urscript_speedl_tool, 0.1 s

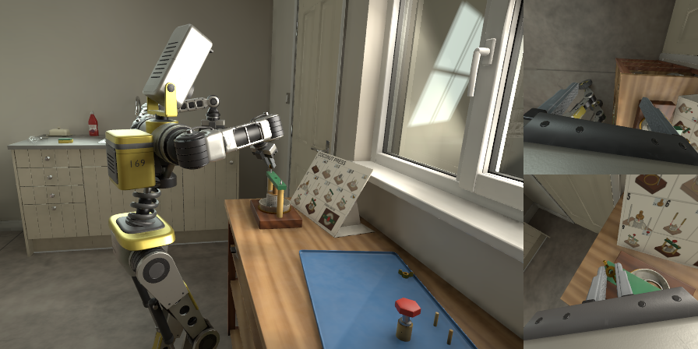R 52 329 1505, 37 81 46, 78 0 -63, 17. L -233 265 1659, 0 100 0, 100 0 1, 110. Base. Camera 546, 1 24 97, 100 -3 0

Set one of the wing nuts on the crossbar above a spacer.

speedl(in_tool([-0.009, 0.000, 0.013, 0.00, 0.00, 0.00]), a=5) # right
rq_move(255) # right
speedl(in_tool([0.000, 0.000, 0.000, 0.00, 0.00, 0.00]), a=5) # left
rq_move(0) # left
set_base([0.000, 0.000, 0.00])
